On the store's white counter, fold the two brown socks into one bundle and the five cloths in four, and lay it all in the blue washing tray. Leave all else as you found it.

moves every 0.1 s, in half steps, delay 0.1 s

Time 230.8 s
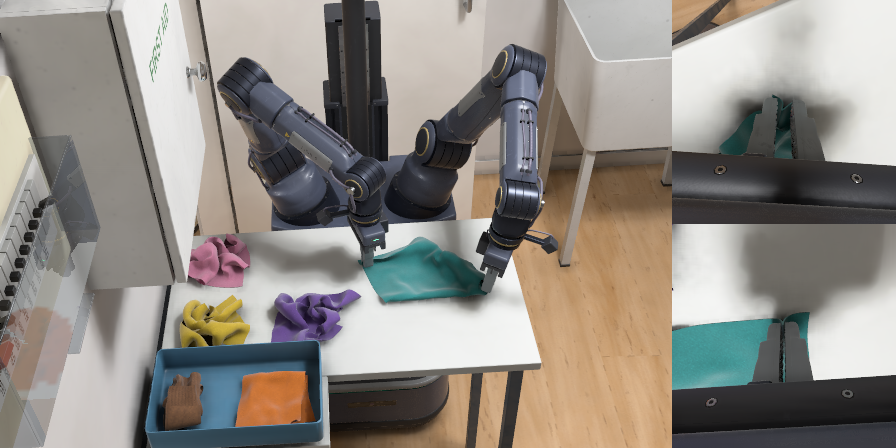C540 R504810583500600500469500595002e446721625 L566808560482598499461492408011e586725634

R486496502 L504478504
R478496503 L506466504500500500517
R474496503 L504462506
R474496503 L504464508
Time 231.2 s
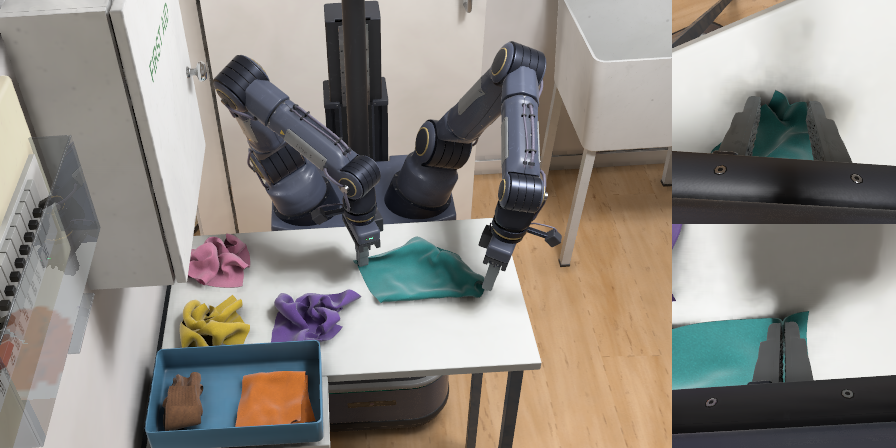C540 R501809583500600500469500595002e444720627 L567803561482598500461492408040e586724636

R476496503 L502474510500496498500
R480498503500502500500 L496488512500492498500
R484500503 L491494518502488498500
R486498504500502500500 L489494522504484498500
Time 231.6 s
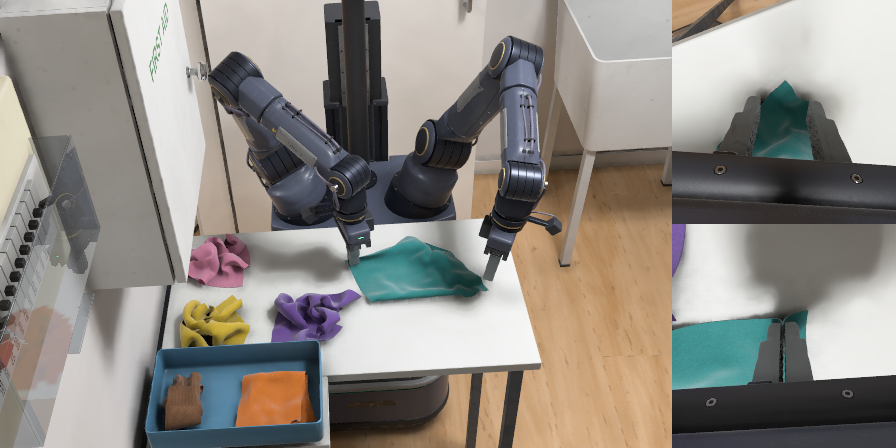C540 R497808583500600500470500595002e441719629 L567799563483599499465493407040e586723639

R486498504498504498500 L487496524504478498500
R486500504 L483496525504474498500
R486500504500504498500 L481496529504470496500
R488498504500504498500 L481496531504466496500
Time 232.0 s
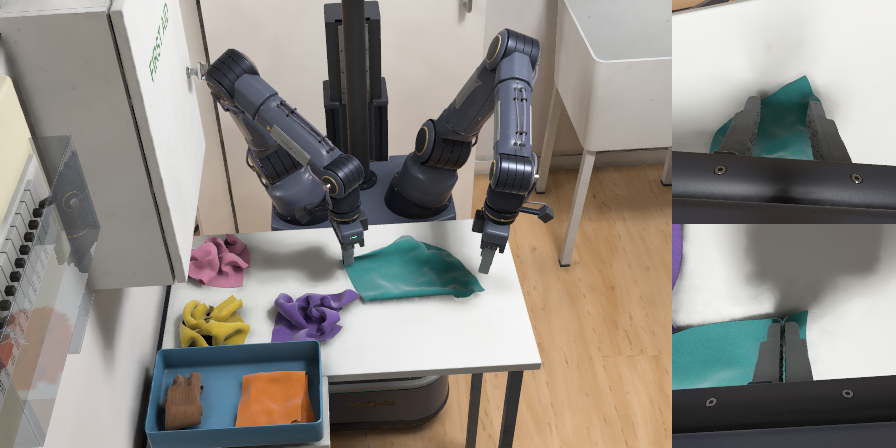C540 R494808584501600500472501596002e439719631 L564798568485599499481496402040e584721643

R488498504500504498500 L479496531506464496500
R488498502500504498500 L477496533506464496500
R490498502500506498500 L477496533504464496500
R490498504500506498500 L477496533504464496500
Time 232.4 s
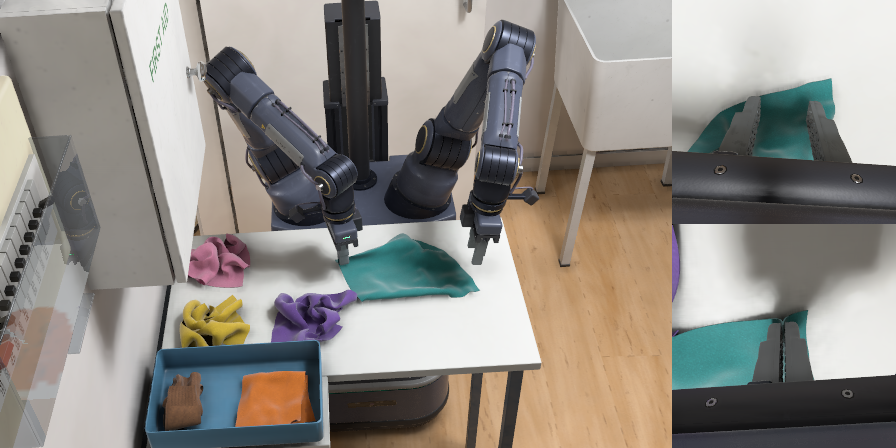C540 R491808584503600500475501597002e437718632 L559797574488599499508500400040e583718648

R492498504500504498500 L479498531504464496500
R492500502500504498500 L479498529504466496500
R492500504500504498500 L481498527504468496500
R492500504500504498500 L483498525504472498503
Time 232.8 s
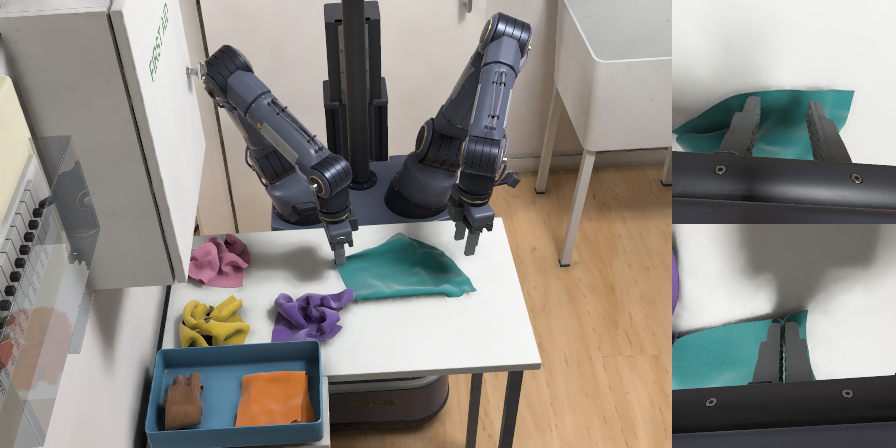C540 R490808584504600500478501598002e436718634 L555797580491600499533502406040e582717653

R494498502 L485496522502476498500
R494498502500502500500 L489496518502480498500
R496498502500502500500 L494498512
hold
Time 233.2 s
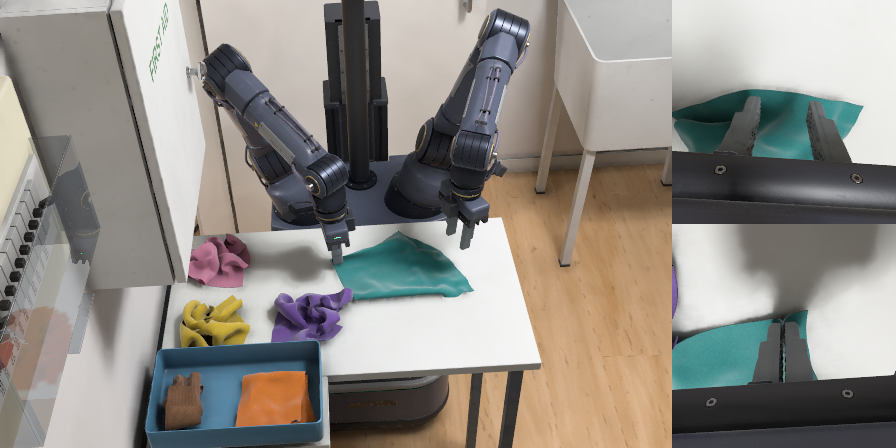C540 R488808584505600500480501598002e435718635 L552797584493600500549503413042e581716656

L498498502500500500500
hold
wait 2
L485506516498492498500
L469512531498482496500
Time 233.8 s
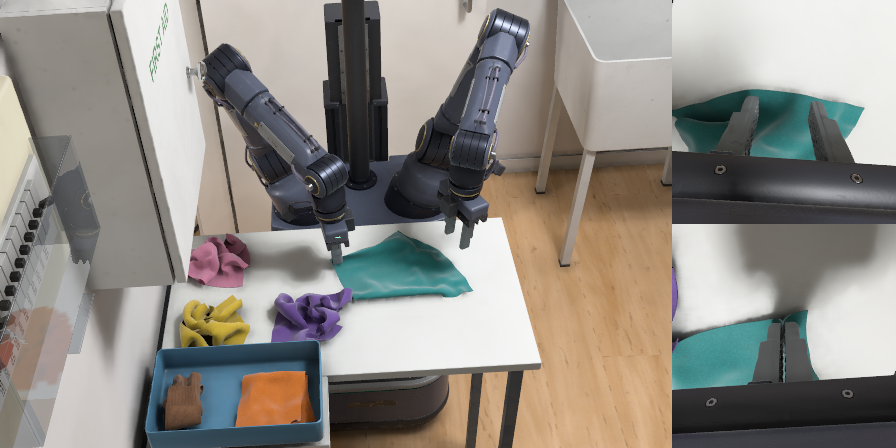C540 R488808584505600500480501598002e435718635 L552797585493600500549503413043e581716656

L457514543498476492500
L450516546498474492500
L446518550498472492500
L446518550498472492500
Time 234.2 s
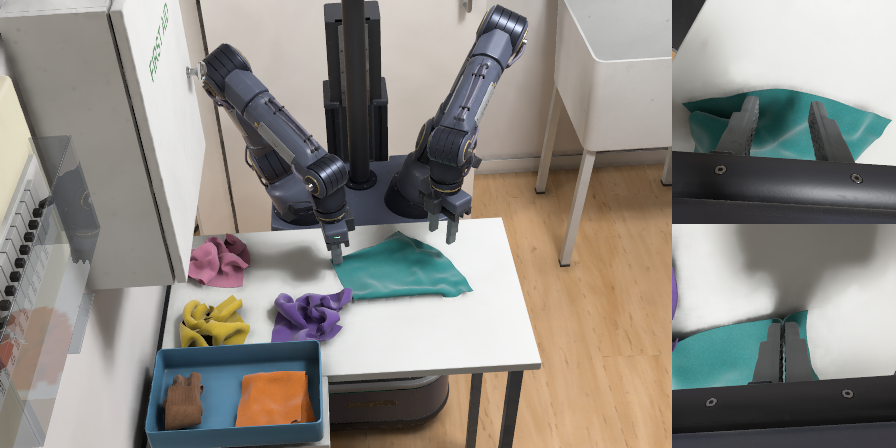C540 R488808584505600500480501598002e435718635 L544800592498600498563500422043e580715659

L448520548498474494500
L457520541498476494500
L467518531498482496500
L477516521498488498500
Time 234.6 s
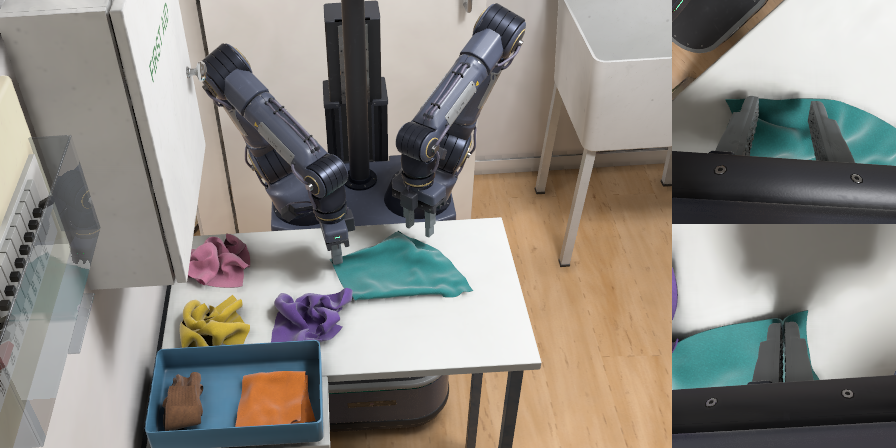C540 R488808584505600500480501598002e435718635 L533804602504600496577494436043e579715658

L486516512
L492516504
L496514500
L498514500
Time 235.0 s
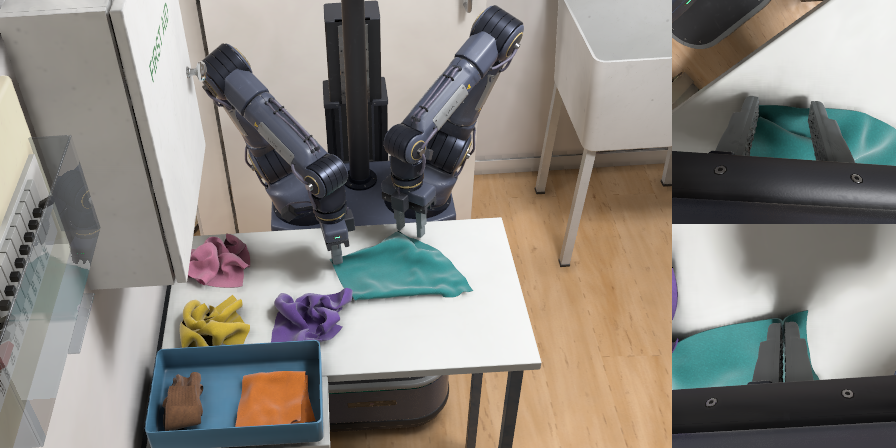C540 R488808584505600500480501598002e435718635 L529808605505600495580493440043e577715656

L498512500
L500508500
L500504500
L500502500500500500497
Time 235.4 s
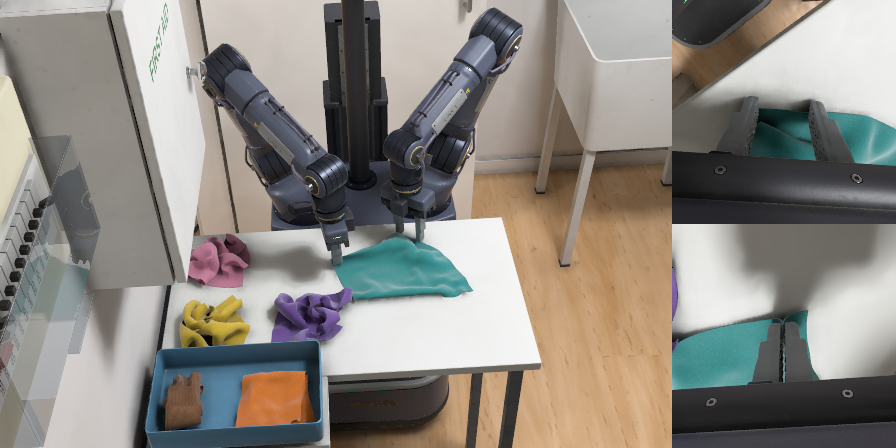C540 R488808584505600500480501598002e435718635 L529811604505600496580493440043e576715654

L500502500500500500496
L500502500500500500509
hold
hold
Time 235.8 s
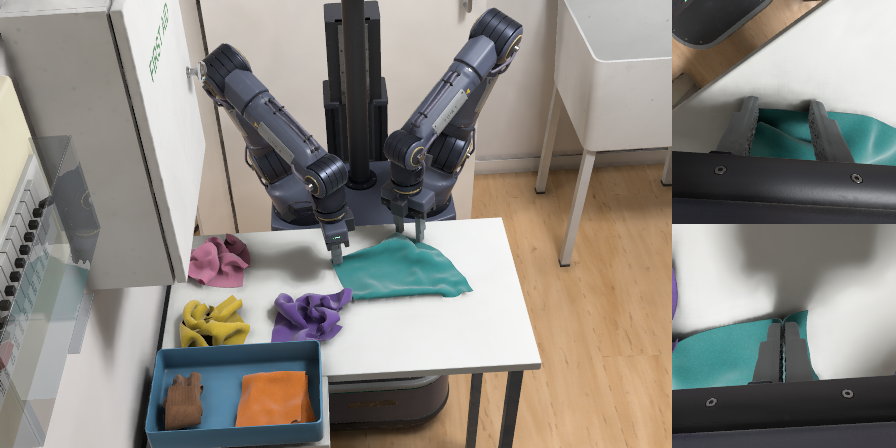C540 R488808584505600500480501598002e435718635 L529811604505600496580494440043e576715653

hold
hold
L508502500498506498500
L516502497498514498500
L522502493500522500500
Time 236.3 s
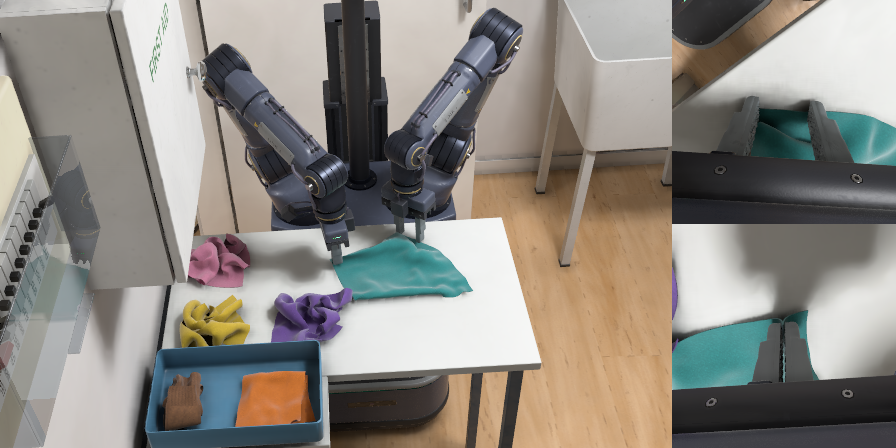C540 R488808584505600500480501598002e435718635 L529811604505600496579494439042e577715654

L524502491500524500500
L526502489500526498500
L528502489498528498500
L528502489498528498500
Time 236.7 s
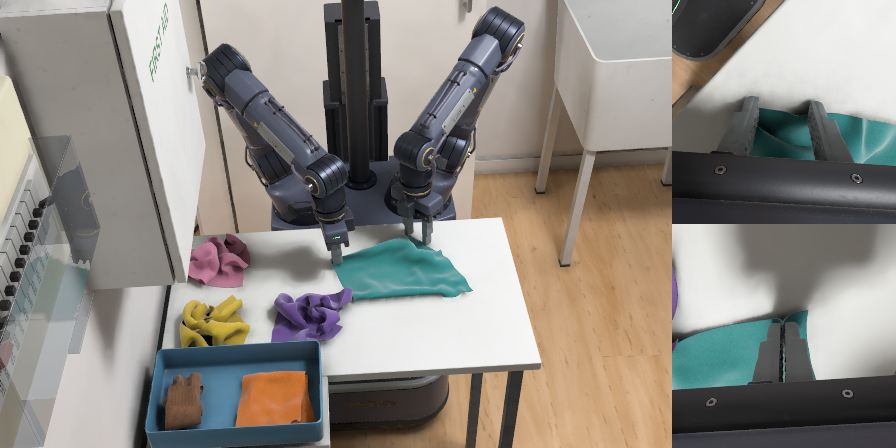C540 R488808584505600500480501598002e435718635 L534811602504600495568494427042e578715656

L528502491500528498500
L528502489500528498500
L526502491498526500500
L520502493498522500500
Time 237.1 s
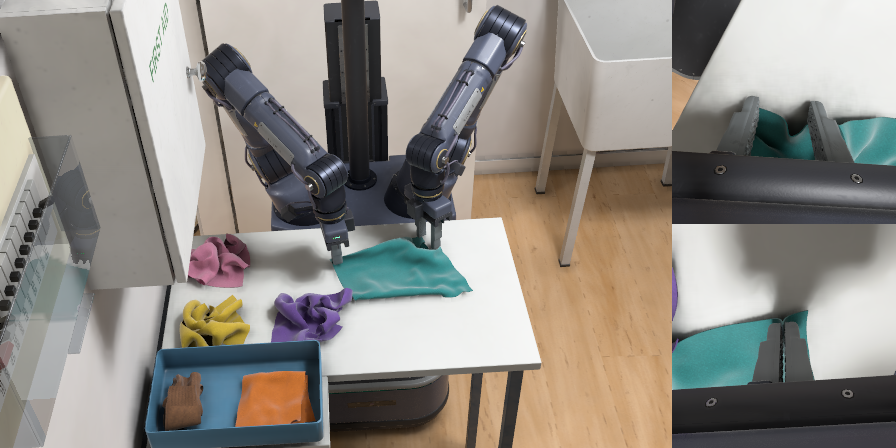C540 R488808584505600500480501598002e435718635 L540811599503600495551494414042e580715657

L516502495498516498500
L512502496498510498500
hold
hold
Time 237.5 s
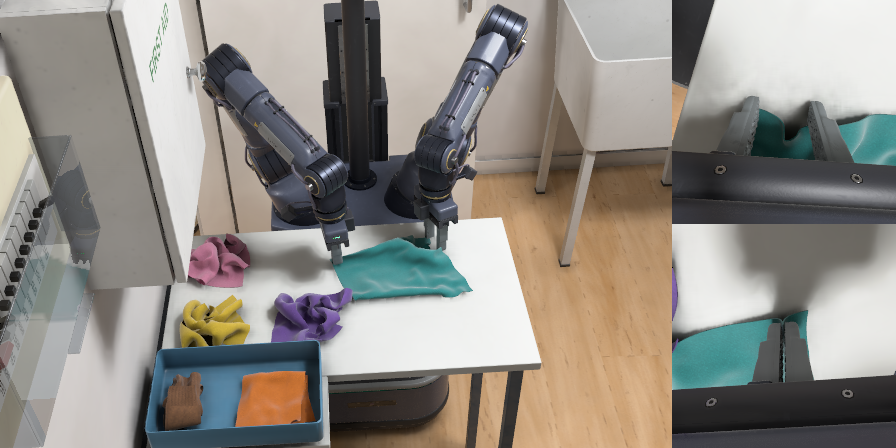C540 R488808584505600500480501598002e435718635 L543811598502600494540493409042e580715659

hold
L500498502502500498500
L500492502
L498490502502500500500
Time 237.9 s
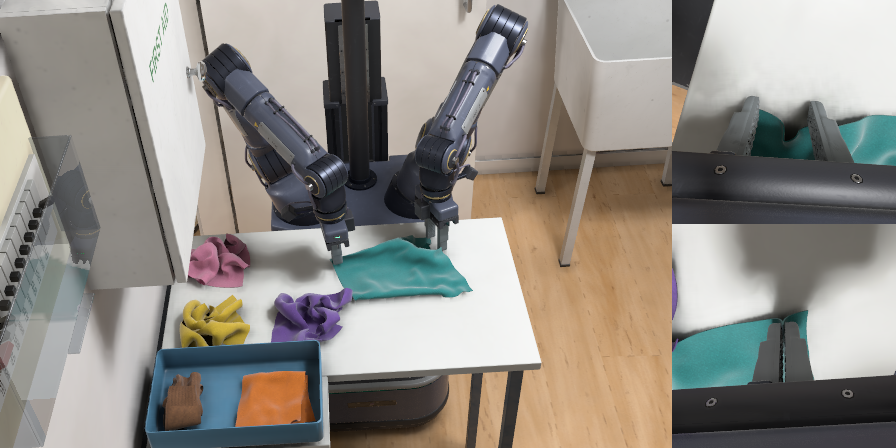C540 R488808584505600500480501598002e435718635 L543810598502600495540494409042e580715659

L496490502504500502500
L490492500506500502500
L484496497506500502500
L482500497504500502500
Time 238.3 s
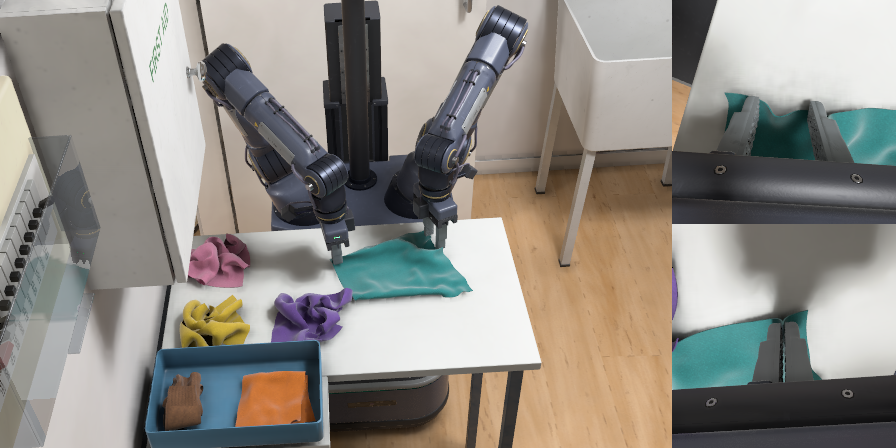C540 R488808584505600500480501598002e435718635 L542809597501600498540498409042e580716658

L484500497502500502500
L490502500502500502500
L496508500502500502496
L500512500500500500500
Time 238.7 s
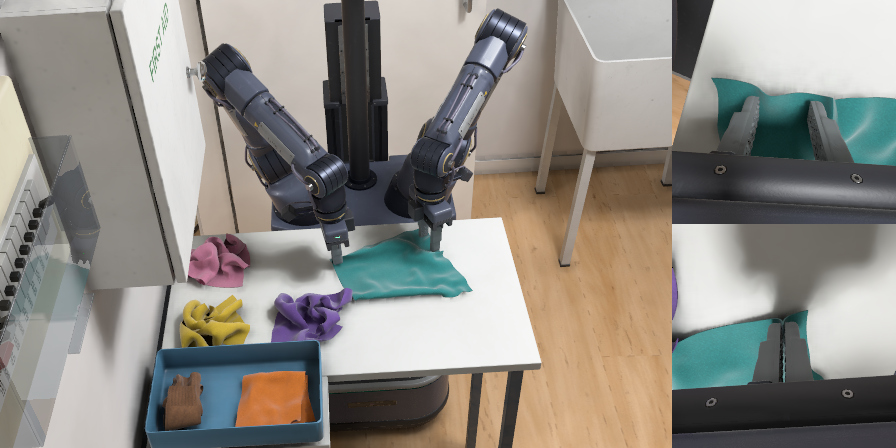C540 R488808584505600500480501598002e435718635 L539809597500600500540500408042e579716654

L500512502
L500506504500500500504
hold
hold
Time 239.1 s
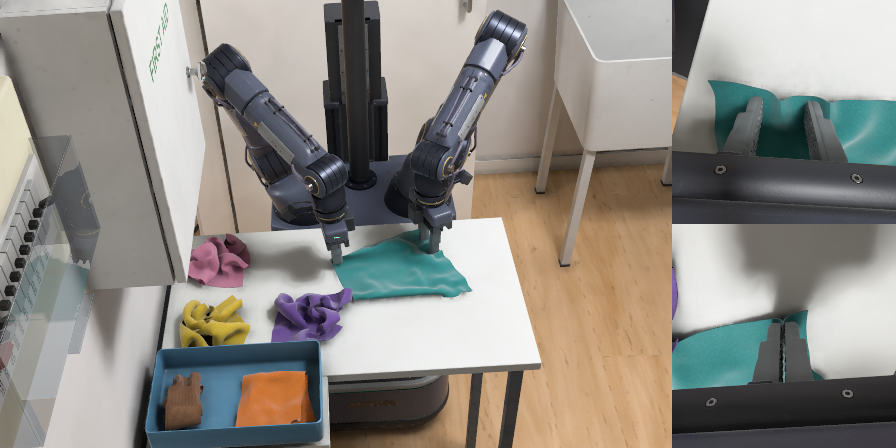C540 R488808584505600500480501598002e435718635 L539811597500600500540500408036e579716653

hold
hold
L500502502500500500497
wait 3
L500502502500500500494
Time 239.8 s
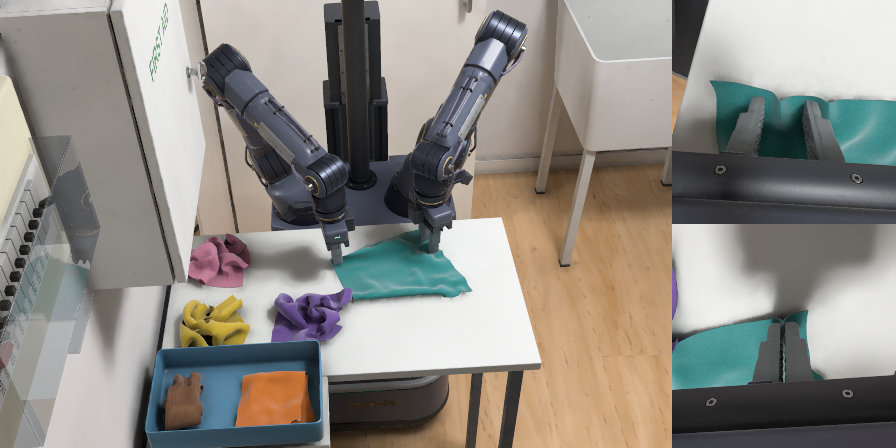C540 R488808584505600500480501598002e435718635 L539811597500600500540500408033e579716653

hold
hold
hold
L500502502500500500496
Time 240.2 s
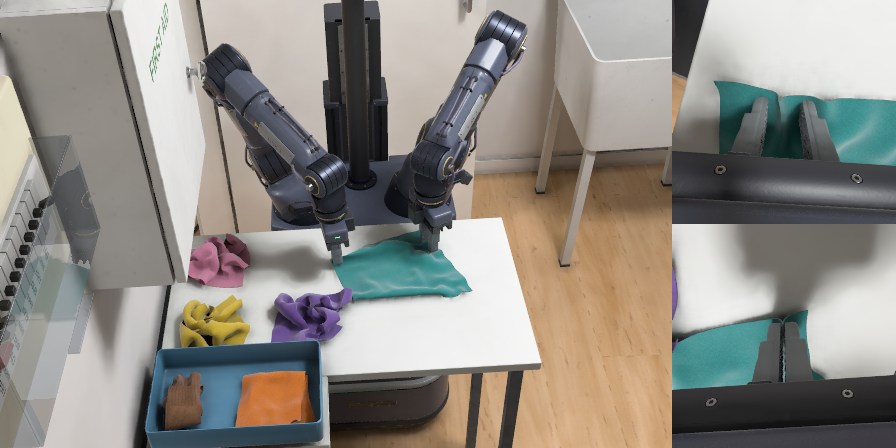C540 R488808584505600500480501598002e435718635 L539811597500600500540500408027e579716653

hold
hold
hold
L500502502500500500495
hold
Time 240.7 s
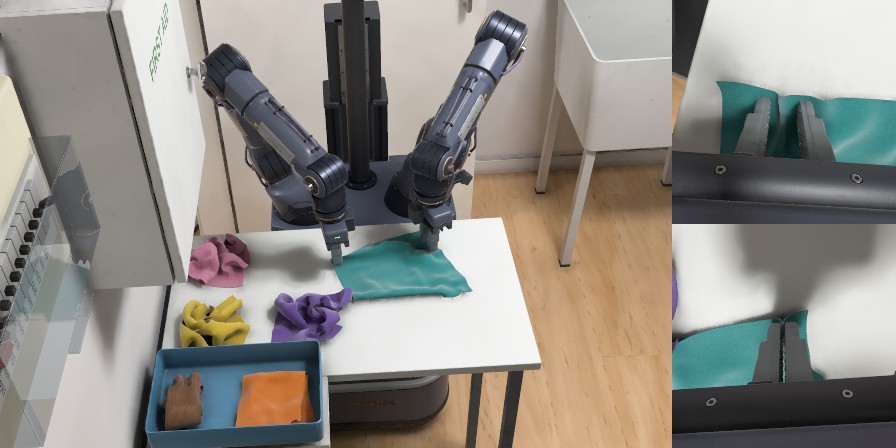C540 R488808584505600500480501598002e435718635 L539811597500600500540500408023e579716653

hold
hold
L500502502500500500495
hold
hold
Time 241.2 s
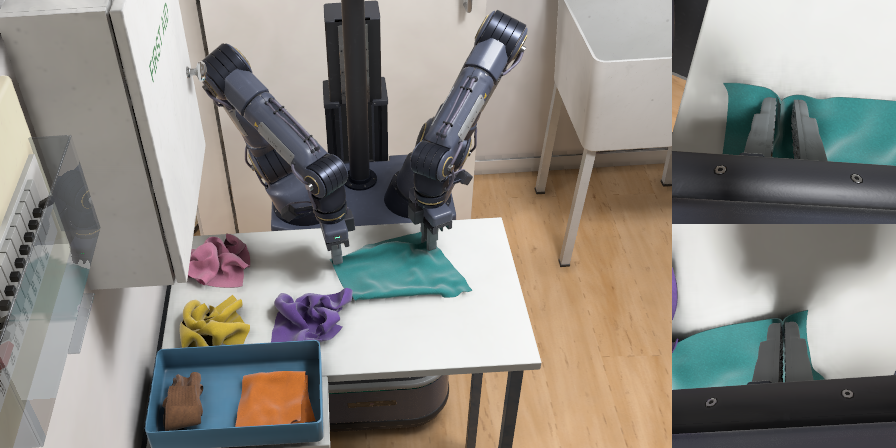C540 R488808584505600500480501598002e435718635 L539811597500600500540500408014e579716653

hold
L500502502500500500496
hold
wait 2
L500502502500500500497
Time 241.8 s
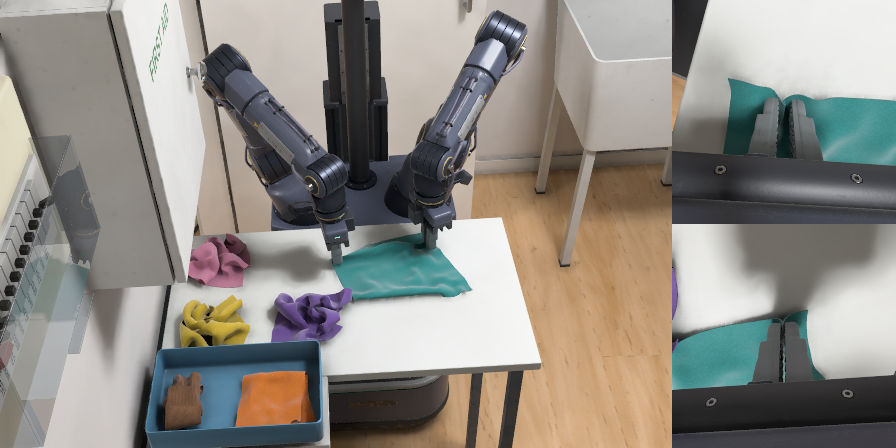C540 R488808584505600500480501598002e435718635 L539811596500600500540500408010e579716653

hold
L500502502500500500504
hold
L500502502500500500495
hold
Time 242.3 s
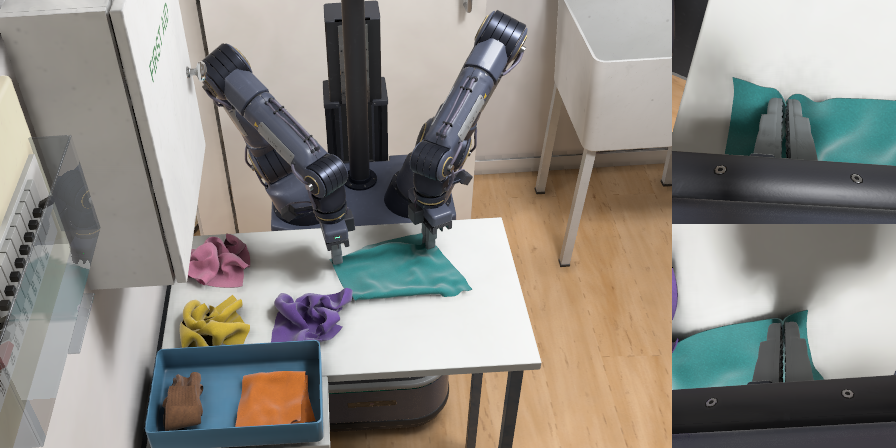C540 R488808584505600500480501598002e435718635 L539811597500600500540500408005e579716653

hold
hold
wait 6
R506488500498502500500 L506492498498504500500
R512478500498502502500 L512480494498508500500
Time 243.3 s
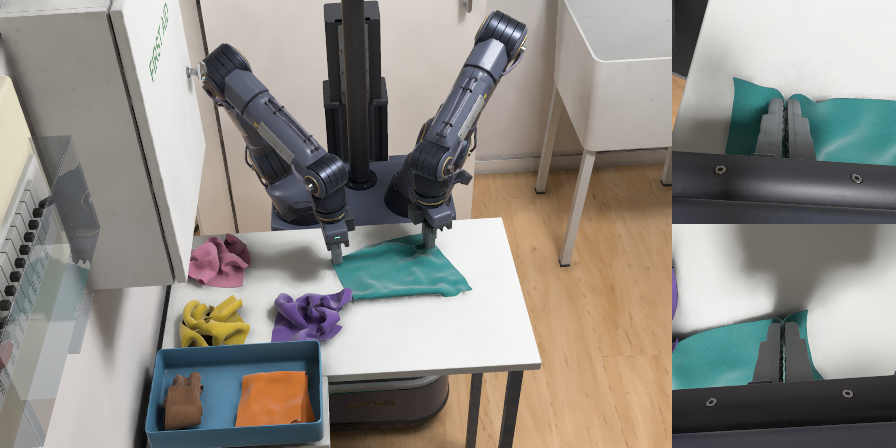C540 R488808584505600500480501598002e435718635 L539811596500600500540500409002e579716653

R516470501498502504500 L516470491498510500500
R518468501500504504500 L516466487498512500500
R520464501498504502500 L519464485498512500500
R520460499498504502500 L521460481498512500500
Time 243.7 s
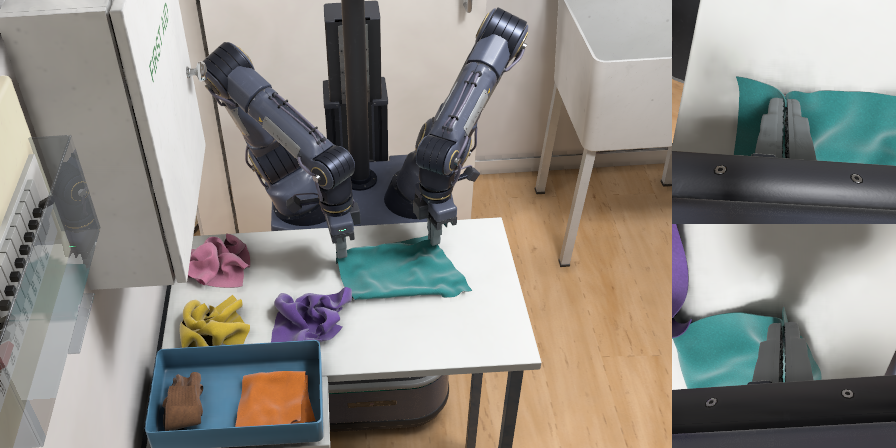C540 R491803584503600499482502598002e436718635 L542806594500600499534499406002e580716656

R522454493496504502500 L523454477496512500500
R525448485496506502500 L525450469496514500500
R529440473494506502500 L529444459494514498500
R531434463492506502500 L532440451492514498500
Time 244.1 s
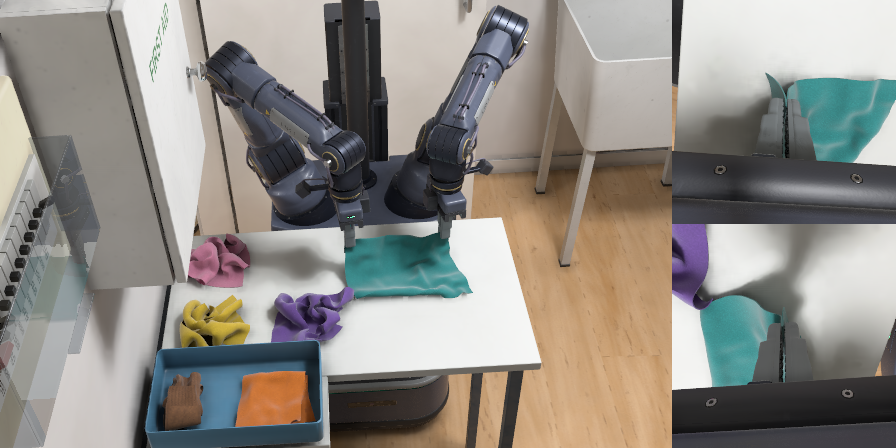C540 R496793582502600496485504599002e439717635 L547796589499600497525497403002e581716658

R529434457490506500500 L530442447490514498500
R528434453490506500500 L530442443490514498500
R524438453490506500500 L526444443490512498500
R520446455490506500500 L522450445490510498500
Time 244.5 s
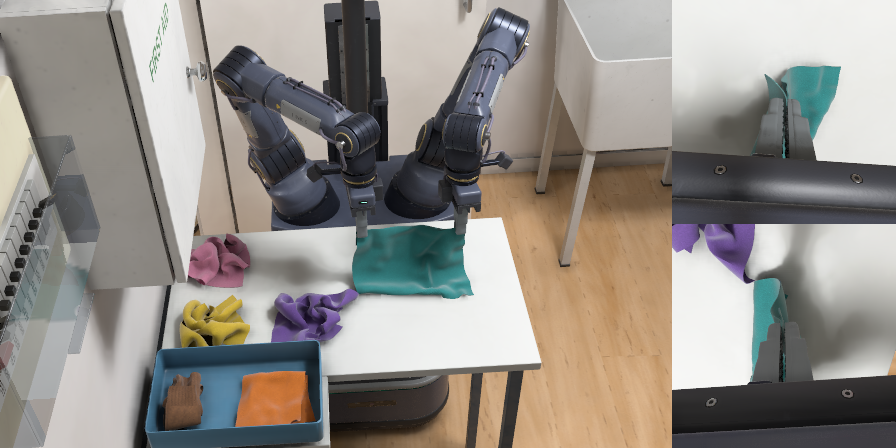C540 R503779573501600490490510599002e444718631 L554784577500600490514491401002e581716655

R514452454490506500500 L516456448490508498500
R510456454490506500500 L512460446490506500500
R508462452490504500500 L508464446490506500500
R508464452492504498500 L508466446490506498500
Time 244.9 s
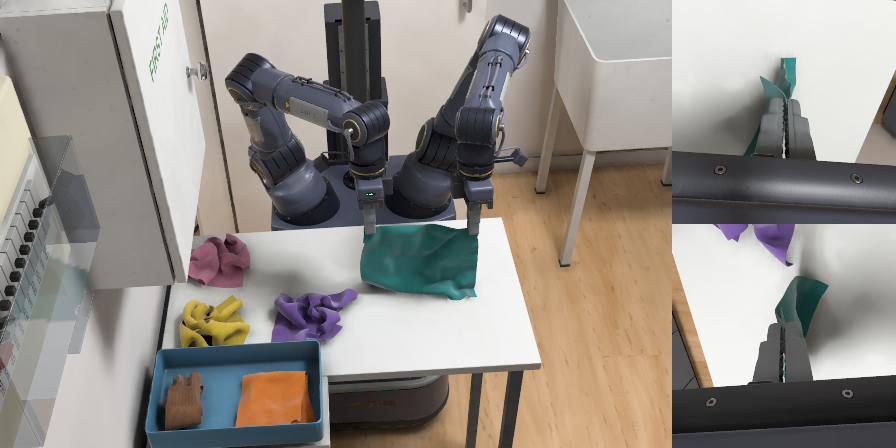C540 R506768562500599484494516598002e450720626 L558774565500599484508484402002e580717649

R508466452492504498500 L508468448492506498500
R506470454492504500500 L508470450492504498500
R503474462492502500500 L505474458492504500500
R503478468494502500500 L503478466494502500500
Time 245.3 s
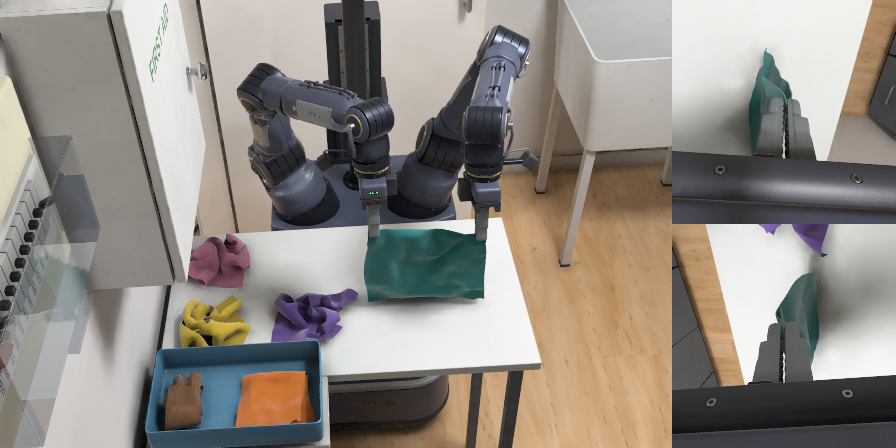C540 R508761552501598479497521598002e457723621 L559767553500598478504478402002e579719642

R503486484 L501488482
hold
R498498502498500500500
L498498504498502500500
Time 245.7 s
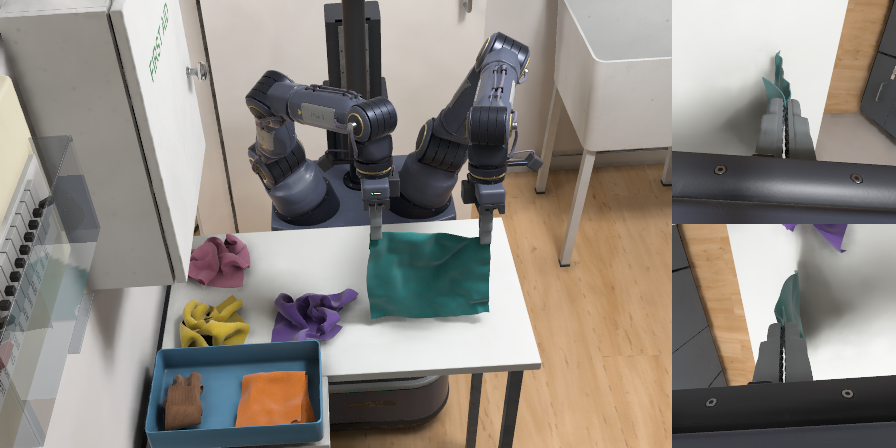C540 R509758547500597476498524597002e460725618 L560765548500597476503476403002e578720638

hold
L500498502
hold
hold
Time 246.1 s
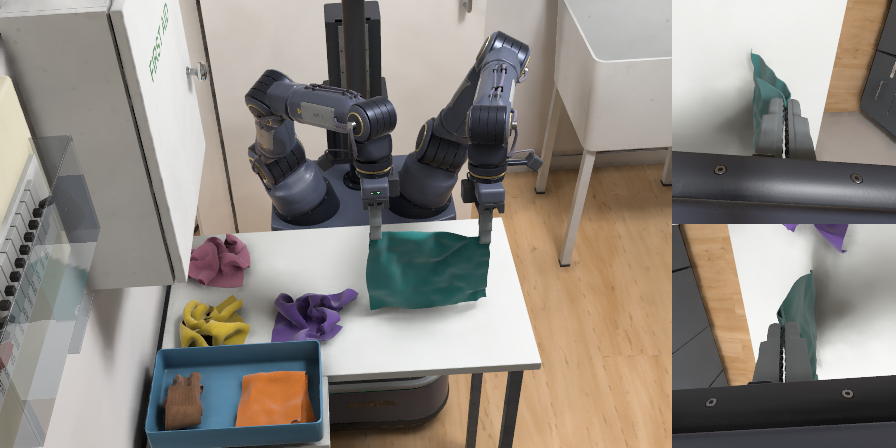C540 R509758547500597476498524597002e460725619 L560765549500597475503475403002e578720638

hold
hold
hold
hold
